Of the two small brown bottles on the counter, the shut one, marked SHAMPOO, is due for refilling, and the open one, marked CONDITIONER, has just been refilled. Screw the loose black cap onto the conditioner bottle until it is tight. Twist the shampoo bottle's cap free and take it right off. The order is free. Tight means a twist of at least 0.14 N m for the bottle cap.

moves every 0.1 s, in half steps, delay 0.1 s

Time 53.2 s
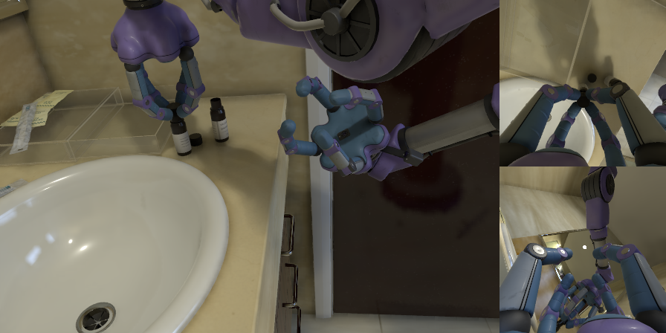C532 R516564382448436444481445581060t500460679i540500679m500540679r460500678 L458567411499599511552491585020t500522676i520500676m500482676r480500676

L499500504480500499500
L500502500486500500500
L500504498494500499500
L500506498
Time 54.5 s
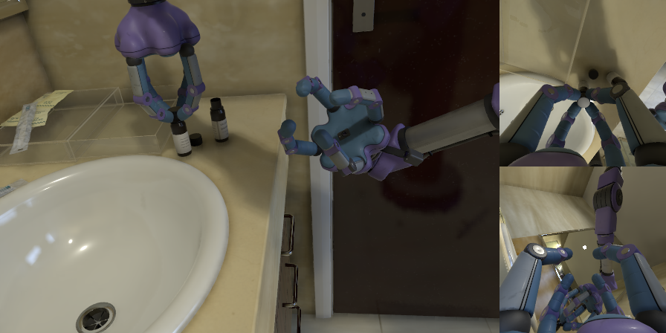C532 R516564382448436444481445581060t500460679i540500679m500540679r460500678 L458569411500600500552500585019t500521676i519500676m500483675r481500675

L502520498r525501485
L502522498498504500500m501523486
L502522498498524498500
L502522498500546498500t500484491i475500484m500524485r525500484
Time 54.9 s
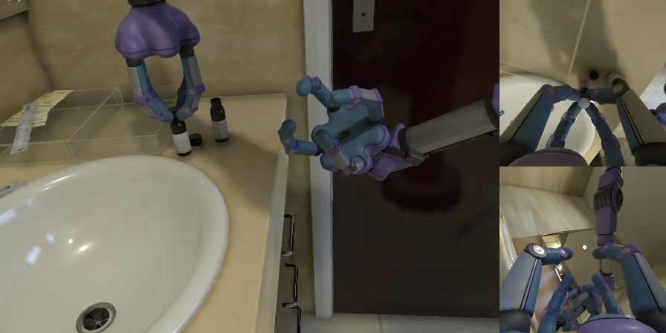C532 R516564382448436444481445581060t500460679i540500679m500540679r460500678 L457569412499600500555500584018t500521675i519500675m500483675r481500675

L501522496500566500500
L503522495498578500500
L504522497498584498500
L502522498500584498500
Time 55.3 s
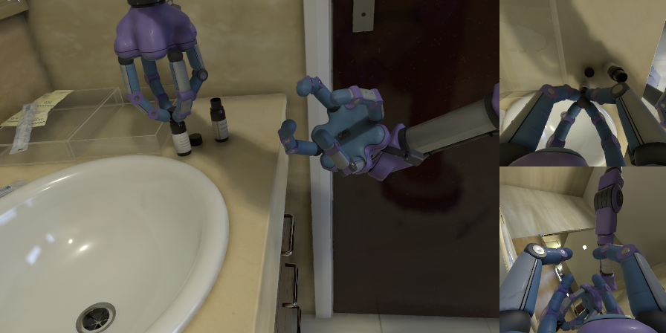C532 R516564382448436444481445581060t500460679i540500679m500540679r460500678 L457569412500600500588500547018t500521675i519500676m500483675r481500675

L502522498500584500500
L504522497498584500500
L504522497498584500500
L504522497500584500500
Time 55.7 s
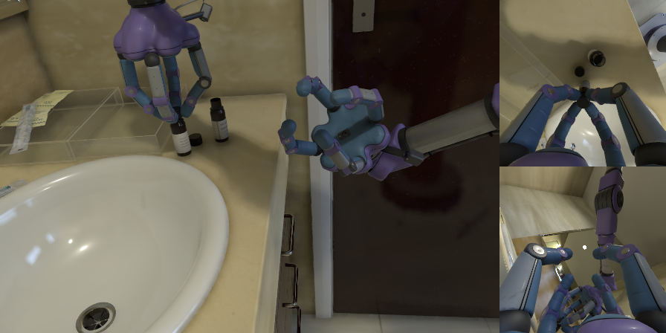C532 R516564382448436444481445581060t500460679i540500679m500540679r460500678 L457569412500600500599500486018t500521675i519500676m500483675r481500675

L504522497500586500500
L504522497498586500500
L504522497498584500500
L504522497500578500500
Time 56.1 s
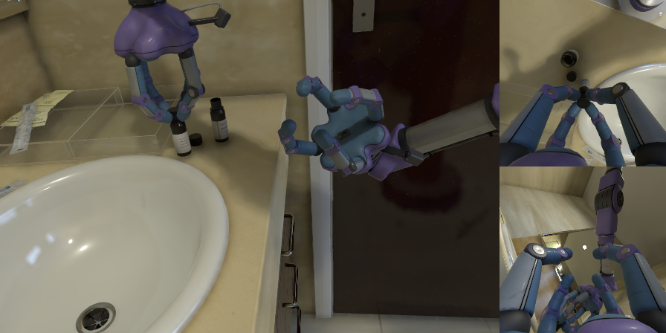C532 R516564382448436444481445581060t500460679i540500679m500540679r460500678 L458569412500600500571500430018t500521675i519500675m499483675r481500675

L504520497500550498500
hold
hold
L502520498
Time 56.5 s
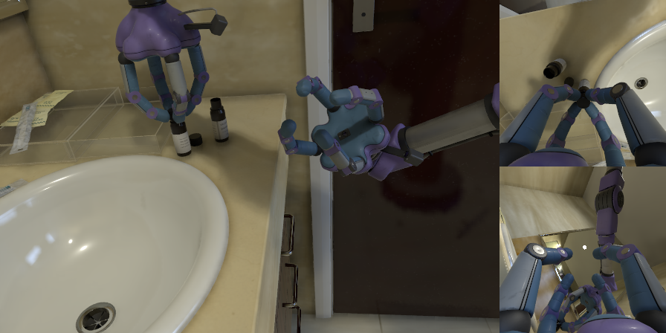C532 R516564382448436444481445581060t500460679i540500679m500540679r460500678 L458569412500600500548500412018t500521675i519500675m499483675r481500675

hold
hold
L502514498t500486492i477500486m501522486r523500486
L502508498t500488494i480500489m501519489r520500489
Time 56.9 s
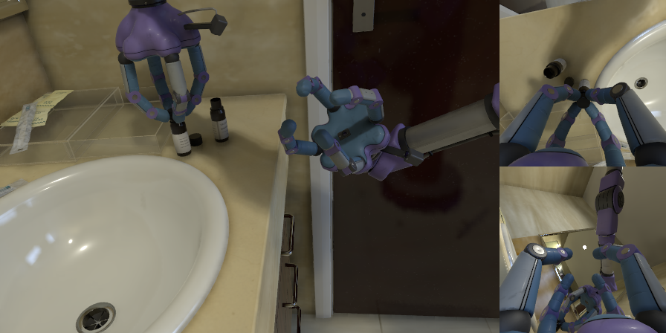C532 R516564382448436444481445581060t500460679i540500679m500540679r460500678 L458569412500600500548500412018t500521675i519500675m500483675r481500675

L502500498t500490495i482500490m500516490r518500490
L502492500t500491495i484500491m500515491r516500491
L500482500500500502500t500492496i485500492m500514492r515500492
L500472500t500494497i488500494m500510495r512500494
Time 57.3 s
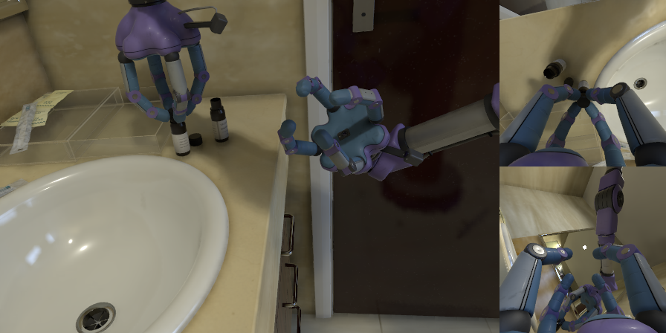C532 R516564382448436444481445581060t500460679i540500679m500540679r460500678 L458568412500600500548500412019t500521676i519500676m500483675r481500676

L500466500
L500462500
L500474500
hold
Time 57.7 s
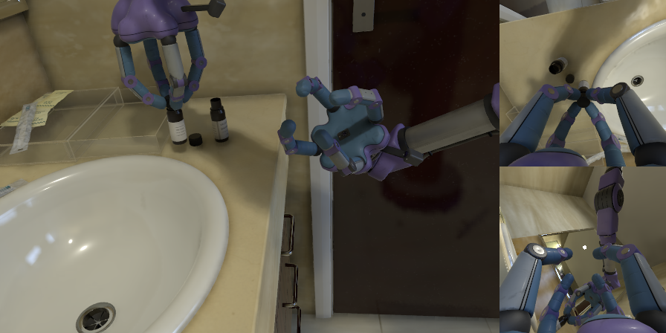C532 R516564382448436444481445581060t500460679i540500679m500540679r460500678 L458561412500600500548500412020t500522676i520500676m500482676r480500676

hold
L512494486507500491500
L522490470516500483500
L528490459521500480500
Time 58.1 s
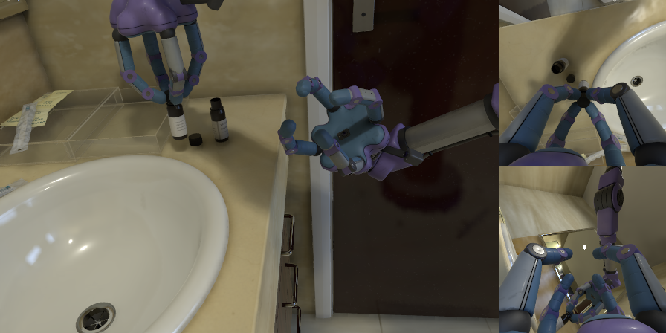C532 R516564382448436444481445581060t500460679i540500679m500540679r460500678 L460560410504600504548501412020t500522676i520500676m500482676r480500676

L533488454523500480500
L539486449525500478500
L544482443527500476500
L547480438529500475500
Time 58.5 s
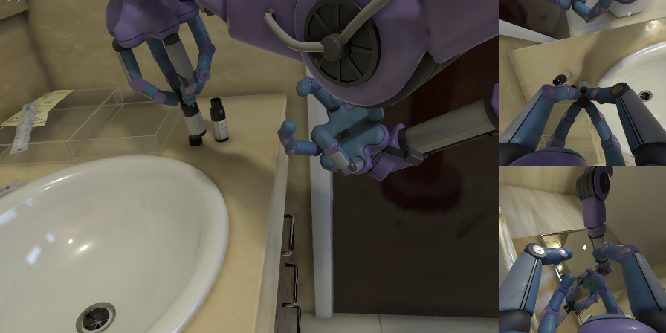C532 R516564382448436444481445581060t500460679i540500679m500540679r460500678 L468556401518596522549511414020t500522676i520500676m500482676r480500676

L552480433529500475500
L554478431528500473500
L558476428526500472500
L561474424524502470500
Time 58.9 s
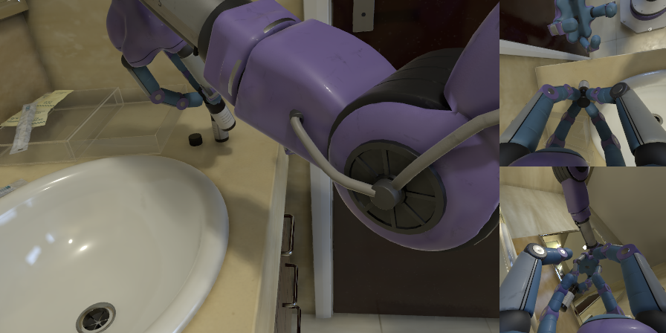C532 R516564382448436444481445581060t500460679i540500679m500540679r460500678 L480551387532585542552521417020t500522676i520500676m500482676r480500676

L565476423521502468500
L567480427519500467500
L569492439513502470500
L560500454508502474500
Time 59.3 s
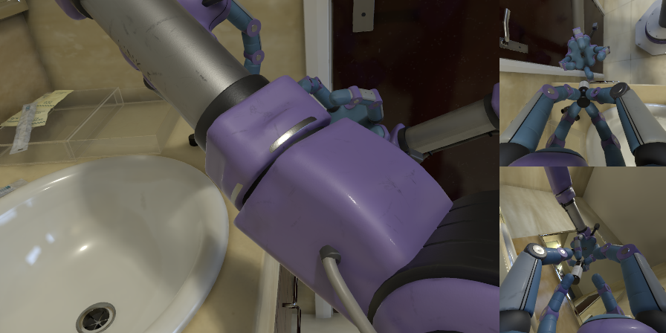C532 R516564382448436444481445581060t500460679i540500679m500540679r460500678 L494546372548569554557522421020t500522676i520500676m500482676r480500676

L535502476505502483500
hold
hold
hold
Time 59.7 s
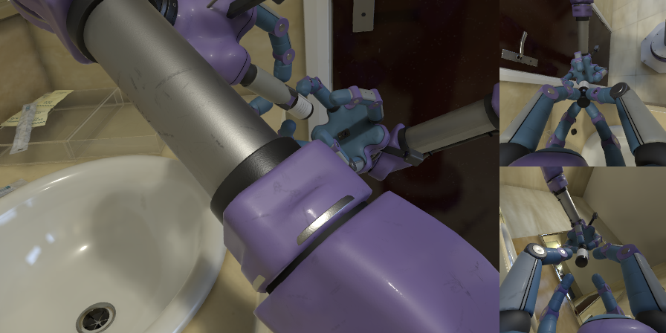C532 R516564382448436444481445581060t500460679i540500679m500540679r460500678 L501546367555563555558519421020t500522676i520500676m500482676r480500676

Rt500502500i498500500m500498500r501500500 L507510509
Rt500512500i488500500m500488500r511500500 L517520518t500487493i479499487m500518489r521501488
L519522517t500484490i474499483m500523485r526501483
Rt500512500i488500500m500487500r511500500 L514518514t500483490m500524484
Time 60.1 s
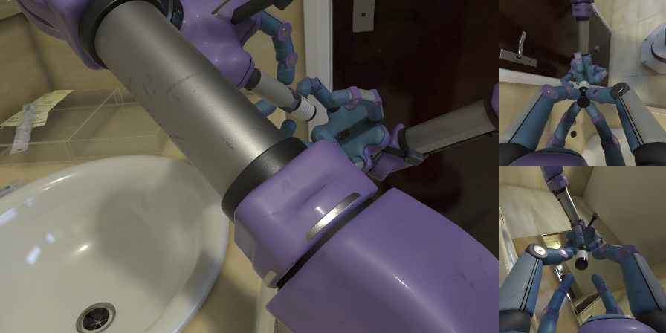C532 R516564382448436444481445581047t500467679i534500679m500534679r465500679 L503549370555562555558518421019t500521676i519500676m500483676r481500676

Rt500512500i487500500m500487500r512500500 L512514512
Rt500510500i489500500m500488500r512500500 L507510509i474500483
Rt500505500i494500499m500494499r505500500 L505506505m500523485
Rt500502499 L503504504
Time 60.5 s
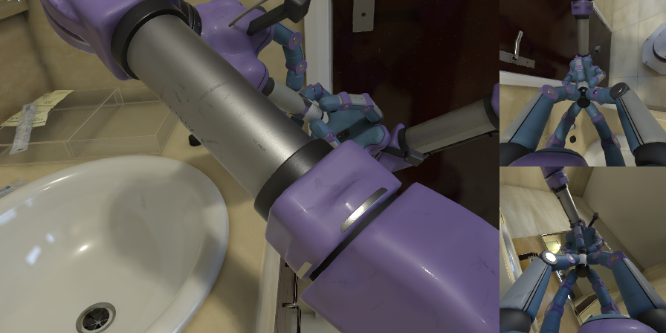C532 R516564382448436444481445581023t500479680i521500680m500522680r477500680 L505551372555563555558519421018t500521676i519500676m500483675r481500676

Rt500510495i487500493m500485492r512500493
Rt500517490i477500486m500475485r523500486
Rt500521487i472500482m500470481r528500482
Ri472500482m500469480r528500482
